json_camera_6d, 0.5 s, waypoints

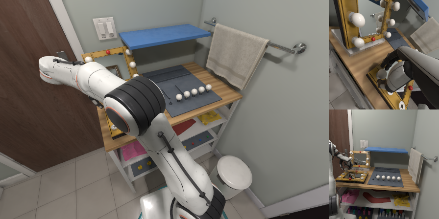R -323 -41 746, 1 71 70, 63 -55 55, 48, tips 21 31 176, 34 101 178, 9 101 178, -14 57 90, -31 57 80. Base. Head -20 45. Camera 584, 0 -71 -71
{"arm": {"position": [-0.323, -0.041, 0.746], "rotation": [-0.773, -0.440, 0.457, 0.634, -0.546, 0.547], "gripper": 0.048, "thumb": [0.021, 0.031, 0.176], "index": [0.034, 0.101, 0.178], "middle": [0.009, 0.101, 0.178], "ring": [-0.014, 0.057, 0.090], "little": [-0.031, 0.057, 0.080]}, "base": [0.000, 0.000, 0.000], "head": [-0.342, 0.784]}

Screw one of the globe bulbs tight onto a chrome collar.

{"arm": {"position": [-0.323, -0.041, 0.745], "rotation": [-0.994, 0.076, -0.073, -0.105, -0.697, 0.709], "gripper": 0.048, "thumb": [0.021, 0.031, 0.176], "index": [0.034, 0.100, 0.178], "middle": [0.009, 0.102, 0.178], "ring": [-0.014, 0.057, 0.093], "little": [-0.030, 0.056, 0.084]}, "base": [0.001, 0.000, 0.000], "head": [-0.341, 0.784]}
